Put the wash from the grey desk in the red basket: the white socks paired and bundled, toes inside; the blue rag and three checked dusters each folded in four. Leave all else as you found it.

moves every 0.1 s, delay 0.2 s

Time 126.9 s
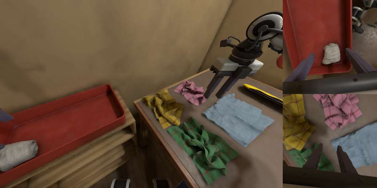C545 R581580324500600500600500500045e625527265 L390576281501600500556500417099e362538218 E500545

R501500500 L501500501 B500500460
R501500499 B500500450
L501500501 B500500442
B500500435
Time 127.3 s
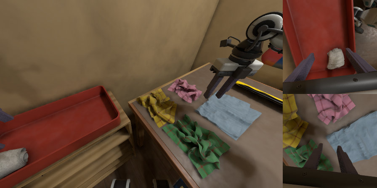C545 R582580324500600500600500500045e625527265 L390576282501600500556500417099e362537218 E500545

R501500500 B500500429
B500500426
B500500425
B500500425
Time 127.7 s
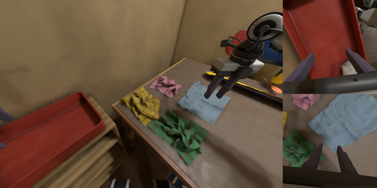C545 R582580324500600500600500500045e627528261 L390576282501600500556500417099e362537223 E500545

B500500428
B500500432
B500500438
R499500500 B500500446
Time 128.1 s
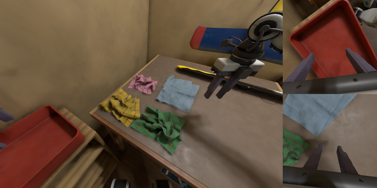C545 R582580324500600500600500500045e625528264 L390576282500600500556500417099e361537219 E500545

B500500456
B500500467
B500500478
R499500500 L499500499 B500500489
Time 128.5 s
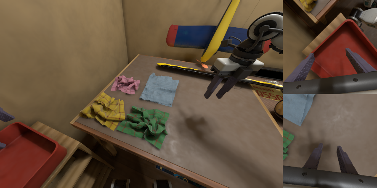C545 R582580324500600500600500500045e625528263 L390576282500600500556500417099e361537220 E500545

R499500501
hold
hold
hold
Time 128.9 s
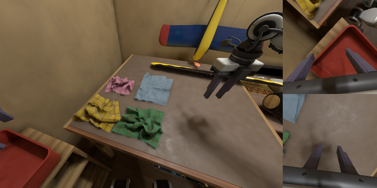C545 R581580324500600500600500500045e625527265 L390576281500600500556500417099e362537218 E500545

R491501495500497500500 L511501505500504500491
R480502491500493500500 L522502511500507500482
R473503488500490500500 L531502517501510501500
R468503485500489500497 L537502520501512501482
